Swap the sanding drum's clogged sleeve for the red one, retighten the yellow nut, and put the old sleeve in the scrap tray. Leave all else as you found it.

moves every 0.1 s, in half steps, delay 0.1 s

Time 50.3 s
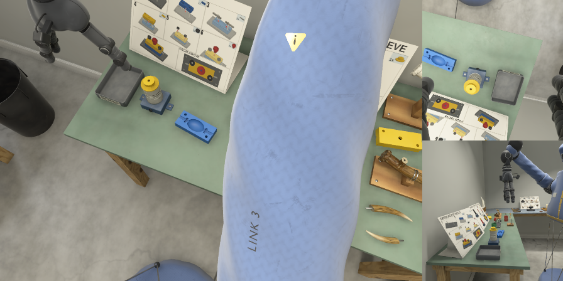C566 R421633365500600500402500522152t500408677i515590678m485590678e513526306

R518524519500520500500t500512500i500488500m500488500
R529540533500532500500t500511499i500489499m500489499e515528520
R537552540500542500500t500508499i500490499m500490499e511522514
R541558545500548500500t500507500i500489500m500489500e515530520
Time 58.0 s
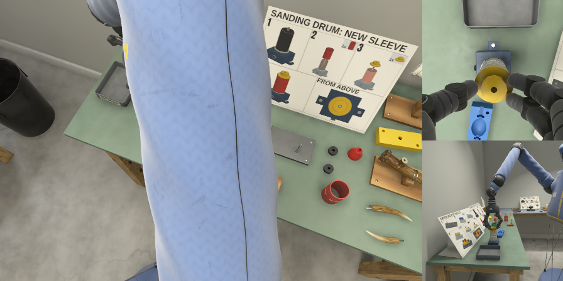C566 R443686387500600500546500589038t500469676i515530678m485530678e489527308

R500496500500598500500
R498496499501610498500
R496496498501614498500
R496496500500612500500
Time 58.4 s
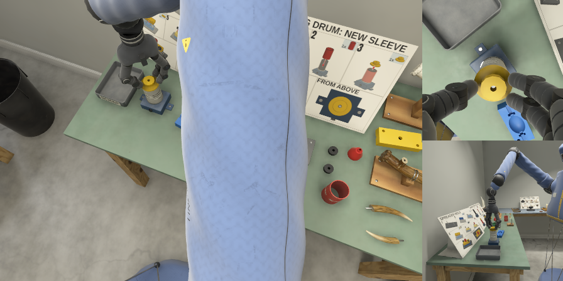C566 R444685387500600500593500538038t500469677i515530678m485530678e500532312

R497496501498612499500
R497496501498612499500
R497498501498608499500
R498500499501606498500e533546524
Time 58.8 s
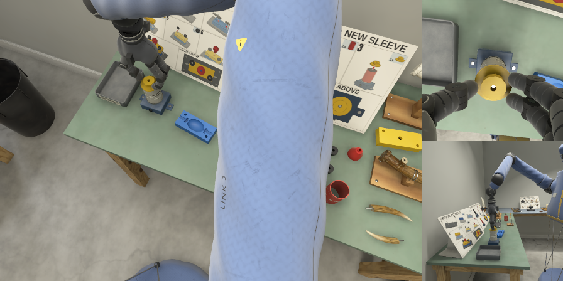C566 R443685387500600499591500459038t500469677i515530678m485530678e511541317

R498498499499608497500
R498498499500608500500e529544519
R501500498500608500500
R499498497498608499500
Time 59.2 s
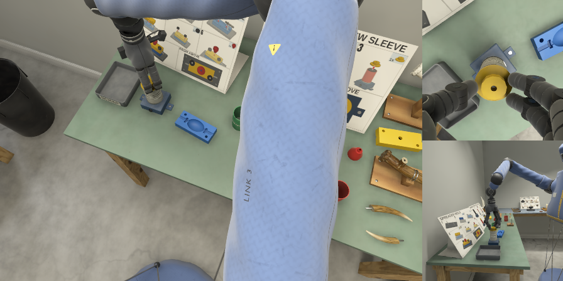C566 R444685387499600500535500406038t500469677i515530678m485530678e519549320

R498498499498608499500
R498500499499608497500e519544517
R499500497499604497500
R499498497498602499500
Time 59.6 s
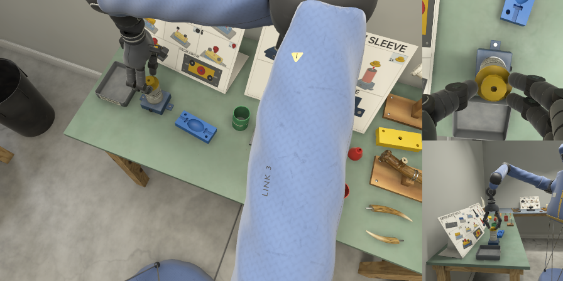C566 R444685387500600500450500413038t500469677i515530678m485530678e526560324

R499498497500602500500e517540512
R499498497500602500500
R497498497498602499500
R497498497498604499500e508540512
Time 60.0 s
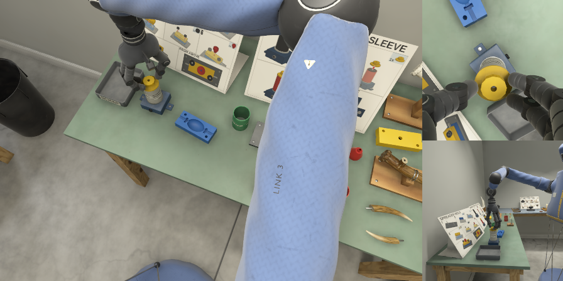C566 R444685387499600500408499462038t500469677i515530678m485530678e530566326

R496498498498604499500
R497498497500604500500
R497500497500604500500e507536510
R497500497498602499500
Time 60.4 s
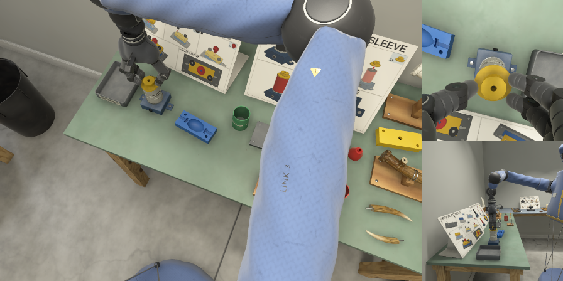C566 R444685387499600501410499544038t500469677i515530678m485530678e533576328

R496500498498602499500
R497502497498600499500t500502500i500498500m500499501e500534509
R496500498499598497500t500510500i500495500m500491501
R496500498501598498500t500505500i500495500m500490500
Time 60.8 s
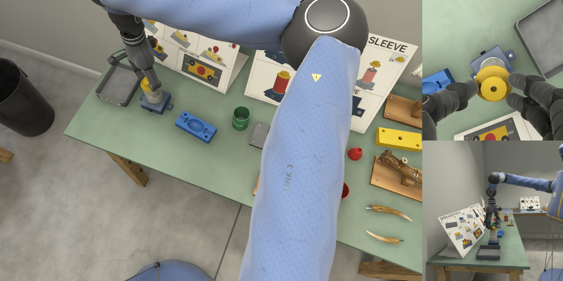C566 R444686387500600500463500593034t500472677i515528678m485528678e534582329

R496500498500580500500t500505500i500495500m500494500
R499498497500544500500t500500499i500495500m500496500
R496498498t500501500i500499500m500499500
R496498498t500509497i500494498m500493498
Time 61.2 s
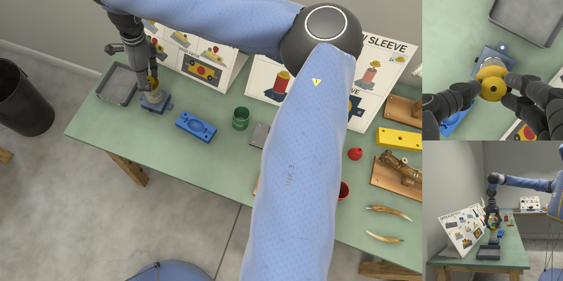C566 R444686387500600500500500600027t500474677i515524679m485522679e535586330

Rt500517494i500489496m500488496
R496498498500480500500t500518494i500488496m500487496e495478496
R498498499500444500500t500516494
R498496499500414500500t500516494e492466494
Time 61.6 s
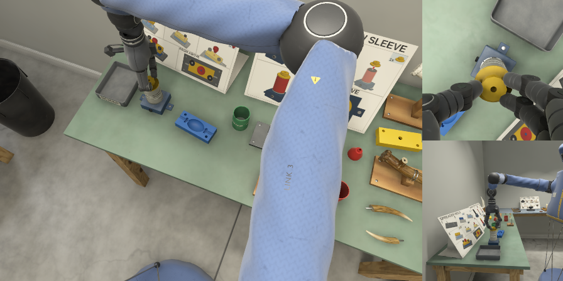C566 R444686387500600500490500599024t500476676i515523678m485520678e534584330

R498496499500400500500t500516494
R498496499502396501500t500515495m500489496e492470494
R498496499502396501500
R498496499500396500500e490470493
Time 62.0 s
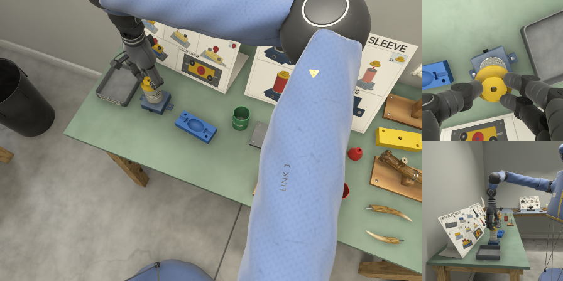C566 R444686387500600501421499561024t500476676i515523678m485520678e533575328

R496496498500394500500
R496496498500396500500e485470494
R496496498502396501500
R496496498502398501500t500514495i500490497m500490496e482466492
